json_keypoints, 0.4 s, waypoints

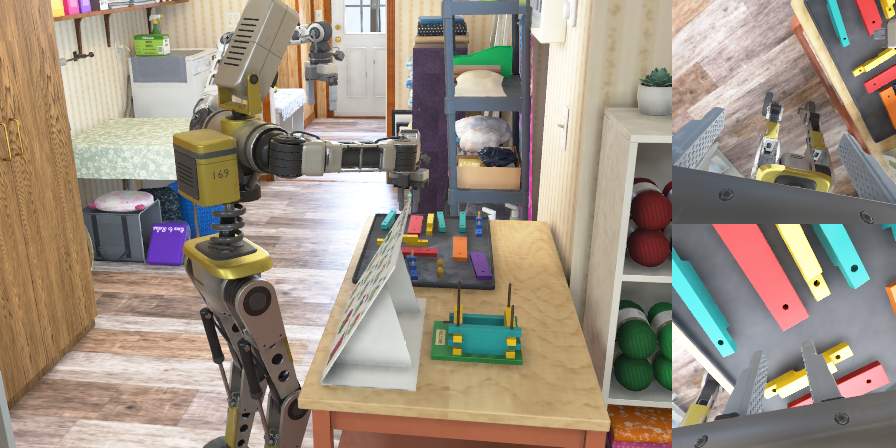R 540 -84 97, -1 0 -100, 46 -89 0, 34. L 381 133 403, 0 0 -100, 0 -100 0, 110. Base. Camera -810 -1699 797, 52 78 -34, 82 -56 -3
{"right": {"points": [540.3, -83.8, 217.3, 527.2, -60.2, 97.3, 552.0, -107.9, 97.2]}, "left": {"points": [380.8, 133.2, 523.4, 381.1, 68.3, 403.3, 380.9, 198.3, 403.4]}, "base": [0.0, 0.0, 0.000]}

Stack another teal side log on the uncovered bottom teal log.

{"right": {"points": [571.6, 29.7, 208.1, 554.4, 50.8, 88.2, 587.9, 8.8, 88.0]}, "left": {"points": [381.0, 133.5, 523.1, 381.3, 68.4, 403.2, 381.2, 198.4, 403.1]}}
